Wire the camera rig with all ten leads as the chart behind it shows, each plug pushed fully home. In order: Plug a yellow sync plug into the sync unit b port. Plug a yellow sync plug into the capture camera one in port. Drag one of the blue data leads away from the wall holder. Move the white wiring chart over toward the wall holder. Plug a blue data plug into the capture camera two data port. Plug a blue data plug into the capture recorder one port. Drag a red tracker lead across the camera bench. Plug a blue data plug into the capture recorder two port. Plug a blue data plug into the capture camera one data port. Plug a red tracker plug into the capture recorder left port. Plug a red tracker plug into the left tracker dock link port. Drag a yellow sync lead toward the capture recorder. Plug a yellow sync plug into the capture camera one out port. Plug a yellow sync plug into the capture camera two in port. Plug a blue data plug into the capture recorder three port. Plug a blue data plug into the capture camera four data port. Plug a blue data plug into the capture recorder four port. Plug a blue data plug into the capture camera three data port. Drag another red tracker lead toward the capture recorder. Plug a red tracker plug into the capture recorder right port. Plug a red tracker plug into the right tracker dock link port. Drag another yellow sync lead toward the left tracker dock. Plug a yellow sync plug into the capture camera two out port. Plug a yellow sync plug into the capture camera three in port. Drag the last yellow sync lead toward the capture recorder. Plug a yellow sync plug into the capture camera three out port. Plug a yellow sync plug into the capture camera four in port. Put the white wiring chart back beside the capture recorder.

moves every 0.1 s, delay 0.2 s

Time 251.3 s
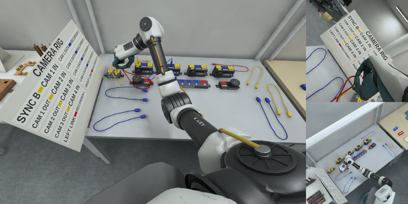C553 R467599379468594510411473465000t519540607i521552608m507545563r490543556l478542551e525598320 E471550

R521455492507504502500t499514492
R535465494509506498500t499515491i497490493
R545481496509507493500t501516490i499487491
R547492496509507491500t502518488i501485489
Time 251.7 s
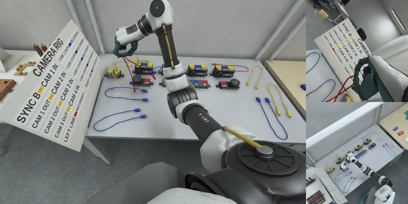C553 R474582377466592520409474467000t518540607i521552608m507545563r490543556l478542551e533595323 E471550

R542500497508507490500t503518487i503484488
R535501497508506491500i504484488
R529501498507505492500
R522499498506504493500
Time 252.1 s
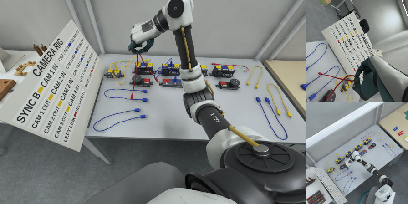C553 R491580376480592533404488473000t517540607i519552608m507545563r490543556l478542551e546596322 E471550

R515499498505503495500t503514491i503487492r500501499
R507498498t502510494i502491495m500500499
Rt502509494i502492495
R499498499t502510494
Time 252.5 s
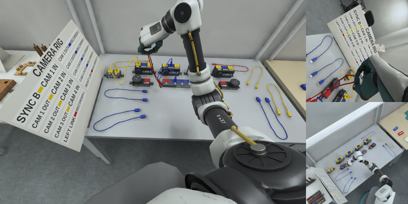C553 R498581376488591539403497477000t517540608i519552608m507545563r490543555l478542551e552596321 E471550

hold
Rm500500501
hold
hold
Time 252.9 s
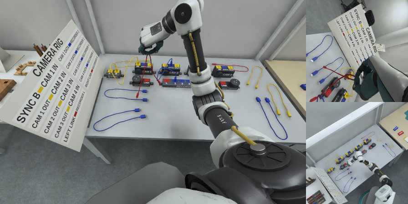C553 R498581376488591539403497477000t517540608i519552608m507545562r490543555l478542551e552596321 E471550

hold
hold
hold
hold
